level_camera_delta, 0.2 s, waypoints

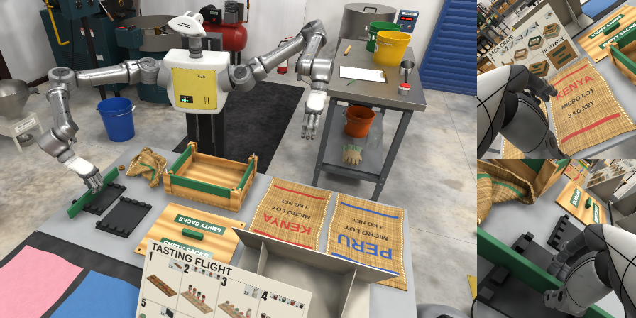R -563 867 952, 3 100 -2, 94 -4 -34, 22, tips 15 31 134, 25 70 136, 7 69 135, -11 70 132. L 289 644 1079, -1 100 0, 27 0 96, 104, tips 9 10 133, 25 -112 135, 6 -113 135, -11 -113 131. Base. Camera 918, 1 60 80, 100 -2 0

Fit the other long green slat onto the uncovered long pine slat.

R500500500500500500492t501505500i500495500m499497500r500494500 L500500500500500500500 B500500500
